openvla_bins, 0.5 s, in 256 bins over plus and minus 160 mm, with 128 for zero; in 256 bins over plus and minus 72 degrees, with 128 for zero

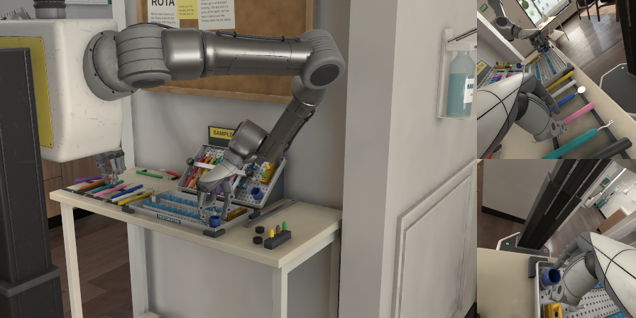R -64 153 1442, 1 97 25, -92 11 -38, 22, tips 14 25 134, 17 77 135, 7 48 75, -11 44 68. L -412 70 1745, 7 98 21, -80 -7 60, 7, tips 16 -33 134, 17 -67 136, 7 -47 80, -11 -43 71. Camera 545, -1 -97 -25

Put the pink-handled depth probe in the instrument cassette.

152 66 109 128 151 133 53 128 128 128 128 128 128 128 128 129 128 128 128 128 128 128 128 128 128 18 128 128 128 128 128 128 128 128 128 128 128 128
